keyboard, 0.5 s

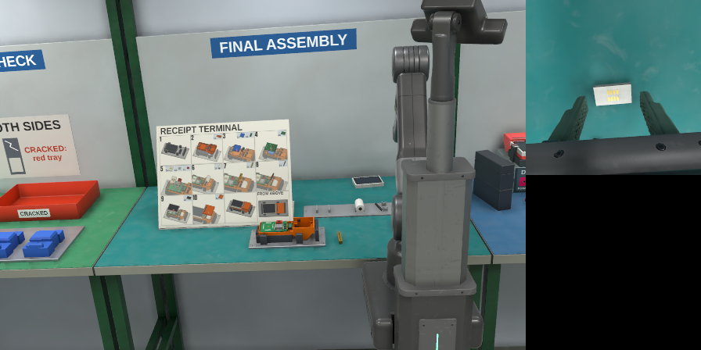R 488 805 1809, 0 100 0, 25 0 -97, 62. Base. Camera 840, -3 36 93, 100 7 0

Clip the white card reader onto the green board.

> f17
